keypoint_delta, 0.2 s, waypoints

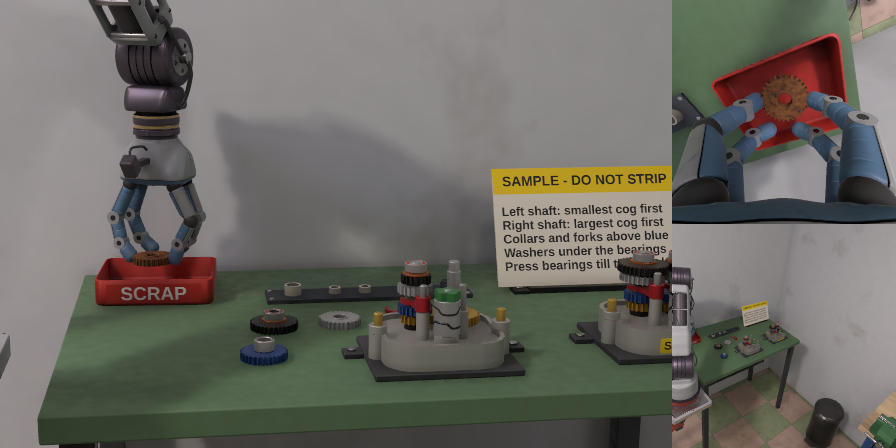R -230 346 1431, -1 100 0, -97 0 25, 43, tips 19 -28 147, 18 31 147, -18 17 144, -18 -17 144. Camera 406, 0 21 98, 100 0 0

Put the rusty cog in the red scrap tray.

R501499500484501504513500496t500512497i502483496m500497499r500503499
